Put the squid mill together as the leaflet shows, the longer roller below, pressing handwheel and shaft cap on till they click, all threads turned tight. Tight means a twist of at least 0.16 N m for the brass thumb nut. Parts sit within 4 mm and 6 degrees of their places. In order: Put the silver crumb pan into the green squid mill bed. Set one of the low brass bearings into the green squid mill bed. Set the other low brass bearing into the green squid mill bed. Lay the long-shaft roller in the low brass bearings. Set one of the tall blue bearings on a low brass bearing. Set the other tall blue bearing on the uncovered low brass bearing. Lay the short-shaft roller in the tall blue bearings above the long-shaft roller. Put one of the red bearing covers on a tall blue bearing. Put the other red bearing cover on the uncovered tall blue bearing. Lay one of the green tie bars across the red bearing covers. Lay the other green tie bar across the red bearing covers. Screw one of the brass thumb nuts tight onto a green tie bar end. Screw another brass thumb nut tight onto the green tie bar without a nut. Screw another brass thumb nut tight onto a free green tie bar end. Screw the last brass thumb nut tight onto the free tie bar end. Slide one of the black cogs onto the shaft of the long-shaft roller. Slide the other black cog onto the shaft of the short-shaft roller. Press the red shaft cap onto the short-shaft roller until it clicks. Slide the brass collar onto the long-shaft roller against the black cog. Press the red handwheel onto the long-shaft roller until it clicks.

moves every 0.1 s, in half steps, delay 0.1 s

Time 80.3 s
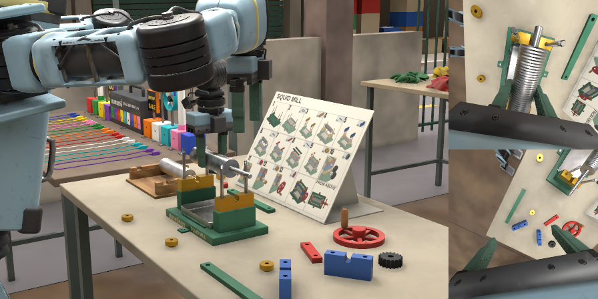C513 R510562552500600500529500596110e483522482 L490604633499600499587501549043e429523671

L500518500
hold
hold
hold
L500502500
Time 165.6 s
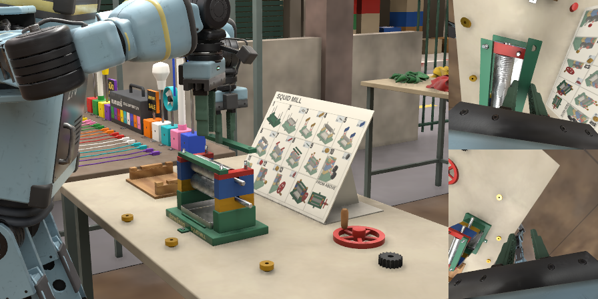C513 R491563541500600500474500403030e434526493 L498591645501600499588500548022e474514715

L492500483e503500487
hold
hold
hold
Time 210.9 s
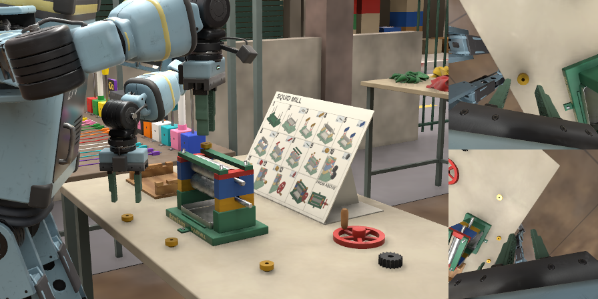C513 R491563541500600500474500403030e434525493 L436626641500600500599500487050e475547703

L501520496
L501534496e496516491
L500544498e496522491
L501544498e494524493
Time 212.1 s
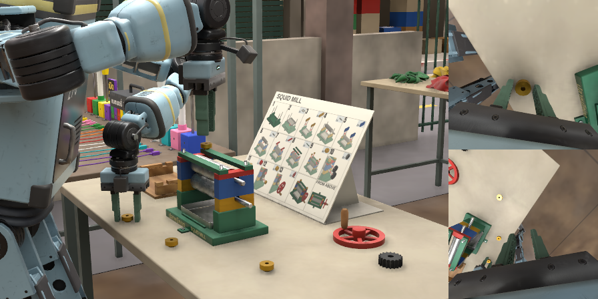C513 R491563541500600500474500403030e434525493 L436638640500600500599500487033e474554701

hold
hold
L500484500500498500500
L502468501500494500500
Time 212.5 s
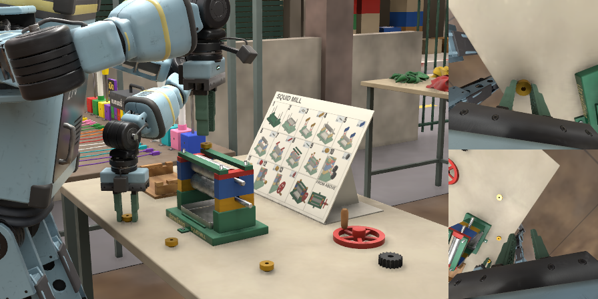C513 R491563541500600500474500403030e434525493 L436638640500600500599500487028e474554701

L508452500500484502500
L515440501502472501500
L523432501502464501500
L526430498500462502500
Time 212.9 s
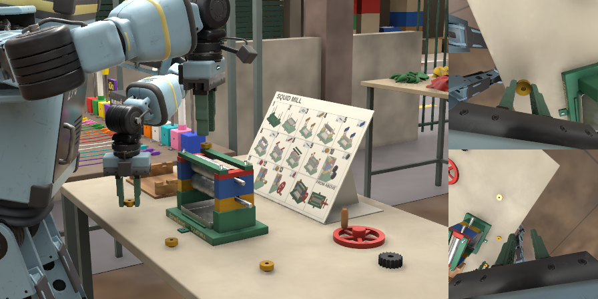C513 R491563541500600500474500403030e434525493 L439627640499600501600501503028e475549703

L530430497500464500500
L530430497502464500500e505456513
L532430496502462500500e505454513
L534430496500462500500e502456516
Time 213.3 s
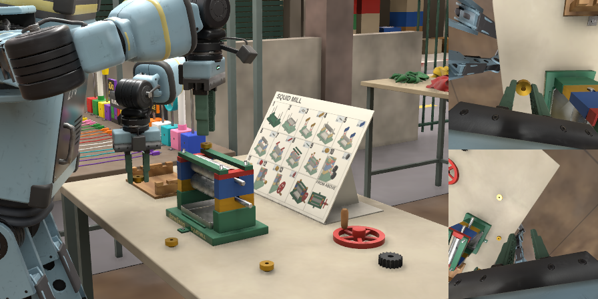C513 R491563541500600500474500403030e434525493 L446611640499600501595501530028e476541708

L536434497500462500500
L539436501500464500500
L545442505500464500500
L551448508500462498500
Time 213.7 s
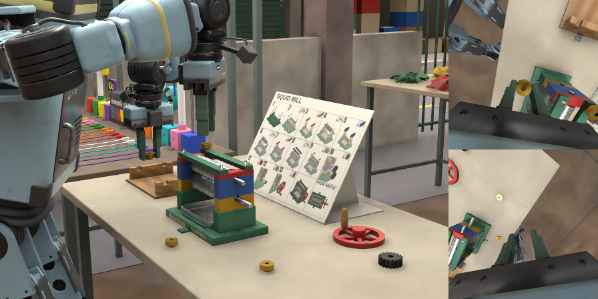C513 R491563541500600500474500403030e434525493 L454597640498600501583501556028e476532712

L559460512500462498500
L562474518500464498500
L563490523498464499500
L560500524498466499500
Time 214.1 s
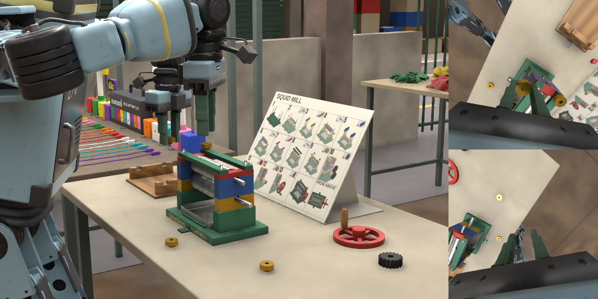C513 R491563541500600500474500403030e434525493 L467589643499600500564500577028e474527718

L546506520500474500500
L530506511500484500500
L514504505
L502502501500498498500
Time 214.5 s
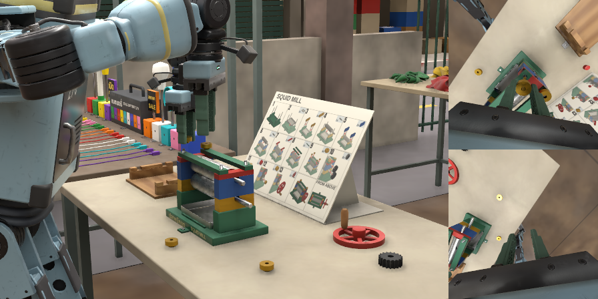C513 R491563541500600500474500403030e434525493 L475590647499600499550501586028e472528723

hold
hold
L495506503
L491512504e499498504
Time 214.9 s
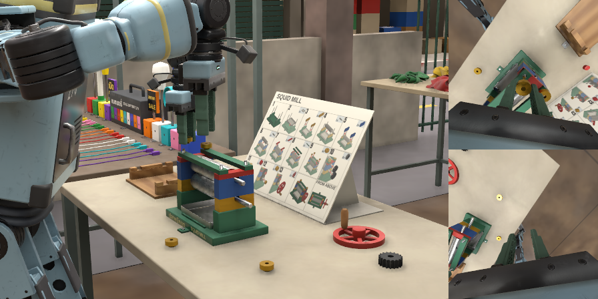C513 R491563541500600500474500403030e434525493 L475591647500600499550501587028e472528724

L491516504
L493516504
L495516503
L498514500
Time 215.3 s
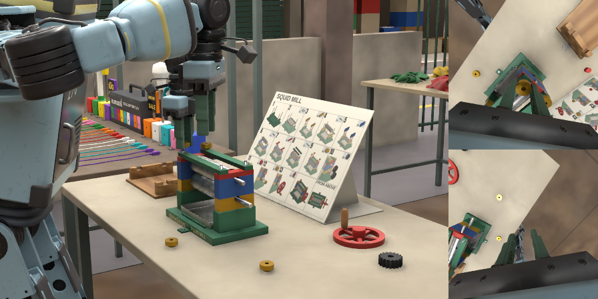C513 R491563541500600500474500403030e434525493 L473594648500600499550501587028e472529724

L500508500
hold
hold
L500502500500542500500
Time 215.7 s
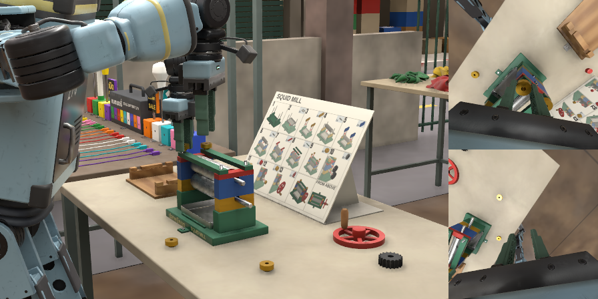C513 R491563541500600500474500403030e434525493 L473595648500600499550501587028e472530724

L500502500500586500500
L500502500500602500500
L500502500500604500500e501490498
L500502500500604500500
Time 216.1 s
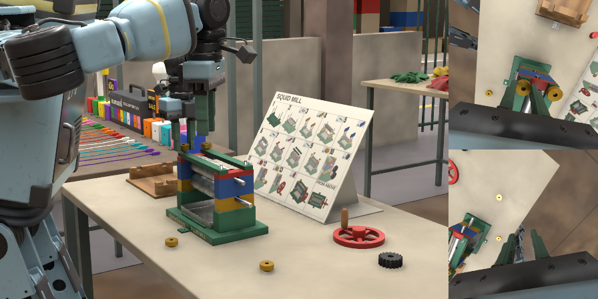C513 R491563541500600500474500403030e434525493 L473596648500600499590501544027e472530724

L500502500500604500500
L500502500500604500500e500494500
L500502502498604500500
L500502502498602500500
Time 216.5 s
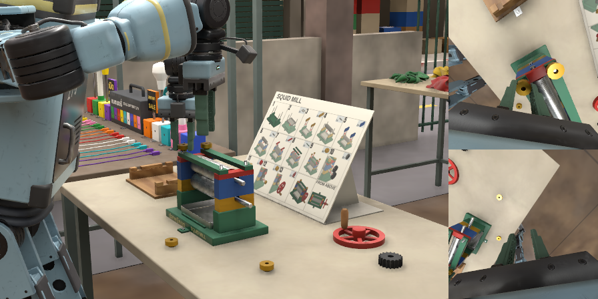C513 R491563541500600500474500403030e434525493 L473596648500600499595500468027e472528724

L500502502500602500500e500492500
L500502502500604500500
L502502501500604500500
L502502501500604500500e500494500
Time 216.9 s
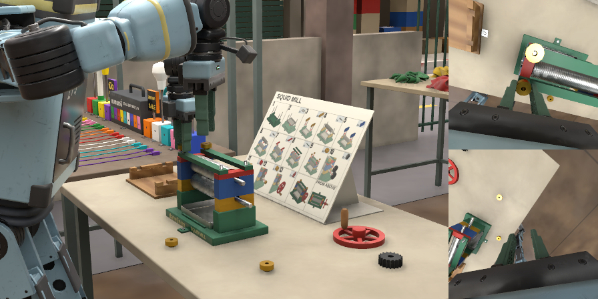C513 R491563541500600500474500403030e434525493 L472596648500600499545499411027e472526724

L502502501500602500500
L502502501500602500500
L502502501500604500500e500494502
L504502501500604500500
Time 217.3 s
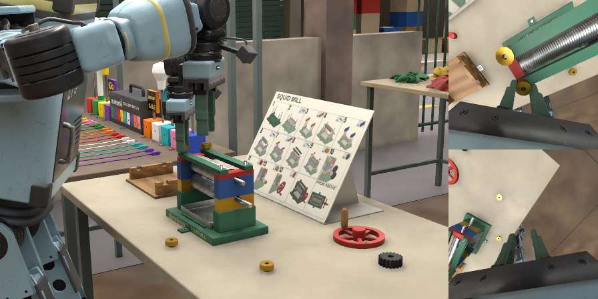C513 R491563541500600500474500403030e434525493 L472596648500600499470499405027e472526724

L504502501500602500500
L504502499498602500500e500494500
L504502499498596500500
L504502499500560500500
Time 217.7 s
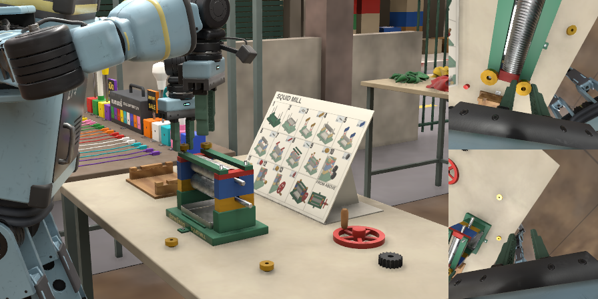C513 R491563541500600500474500403030e434525493 L473596648500600499412499452027e472524724

L502502500500522500500
hold
hold
L500500500500500500500
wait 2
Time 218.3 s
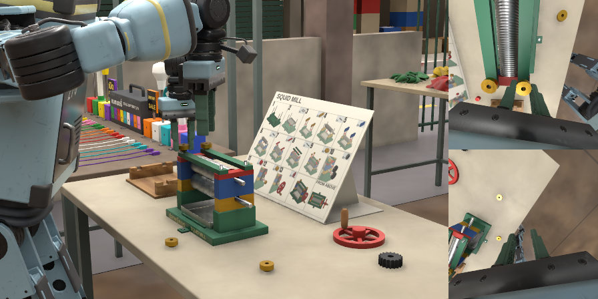C513 R491563541500600500474500403030e434525493 L473596649500600500405500469027e472524724

hold
L500500500500500500512
hold
hold
hold
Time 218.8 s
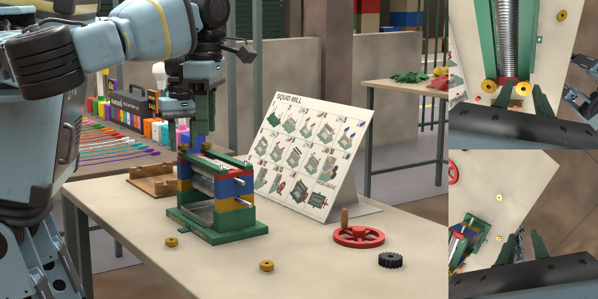C513 R491563541500600500474500403030e434525493 L473596649500600500405500469039e472524724

L500500500500496500500
L502502500500464500500
L501502498500422500500
L501502498500400500500
